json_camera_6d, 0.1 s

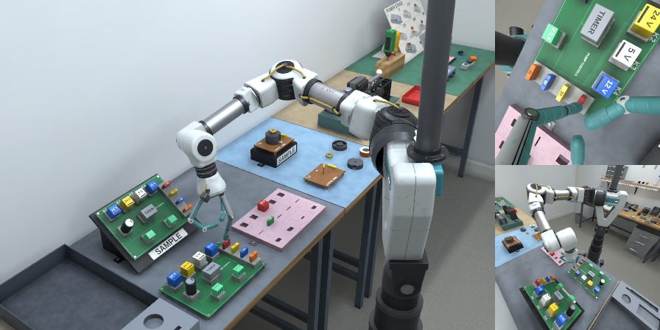R -66 208 1686, 23 90 37, -78 -6 63, 9, tips 0 1 202, 14 8 146, -13 8 146. Base. Camera 1118, -2 -86 -52
{"arm": {"position": [-0.066, 0.208, 1.686], "rotation": [-0.586, 0.430, -0.687, -0.777, -0.058, 0.626], "gripper": 0.009, "thumb": [0.000, 0.001, 0.202], "index": [0.014, 0.008, 0.146], "middle": [-0.013, 0.008, 0.146]}, "base": [0.000, 0.000, 0.000]}

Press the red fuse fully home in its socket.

{"arm": {"position": [-0.064, 0.206, 1.684], "rotation": [-0.586, 0.429, -0.687, -0.778, -0.060, 0.626], "gripper": 0.008, "thumb": [0.000, 0.000, 0.200], "index": [0.013, 0.008, 0.146], "middle": [-0.013, 0.008, 0.146]}, "base": [0.000, 0.000, 0.000]}
